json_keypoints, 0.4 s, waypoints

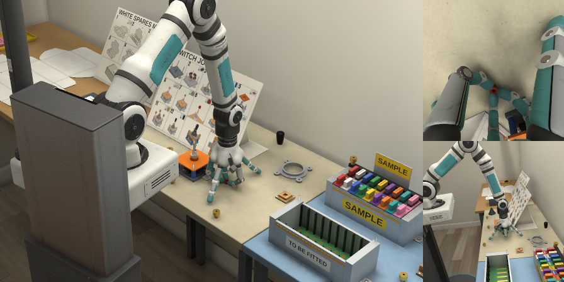R 488 -33 799, 0 0 -100, 15 99 0, 12, tips 0 -14 132, 112 -37 130, 9 12 132, -8 10 132, -109 -35 133. Base. Camera -980 -1042 2034, 69 50 -52, 59 -81 0
{"arm": {"points": [487.9, -32.8, 919.3, 485.9, -48.9, 799.3, 490.7, -17.3, 799.2], "thumb": [0.0, -14.4, 132.5], "index": [112.3, -36.5, 129.7], "middle": [8.6, 11.7, 132.3], "ring": [-7.7, 10.5, 132.5], "little": [-108.7, -35.3, 133.0]}, "base": [0.0, 0.0, 0.000]}

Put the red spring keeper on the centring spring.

{"arm": {"points": [487.4, -26.6, 944.8, 486.1, -36.8, 824.8, 489.1, -17.1, 824.7], "thumb": [0.0, -10.9, 130.1], "index": [102.6, -33.3, 138.1], "middle": [6.8, 9.0, 130.4], "ring": [-6.9, 8.9, 130.6], "little": [-103.2, -33.6, 137.4]}}
